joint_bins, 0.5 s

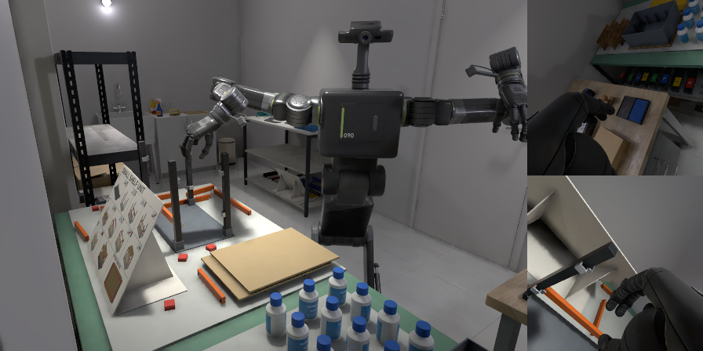R joints 59 113 -55 132 55 -90 70, 249 -563 306, -17 -29 -94, 63 -77 12, 29, tips 15 24 124, 23 68 126, 6 69 126, -10 40 66, -21 39 59. L joints 92 95 -50 131 95 -92 37, 296 370 407, 0 0 -100, -100 0 0, 96, tips 15 12 123, 21 -106 124, 4 -106 125, -13 -107 122, -28 -104 102. Torso joints 387. Base. Camera 1367 -233 598, -95 -9 -30, -9 100 0

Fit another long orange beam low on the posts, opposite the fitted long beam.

115 123 103 93 156 124 151 104 128 124 129 128 132 128 128 132 128 128 128 128 128 128 128 128 128 128 128 128 128 128 255 128 128 128 128 128 128 128 128 128 128 128 128 128 128 128 128 128 128 128
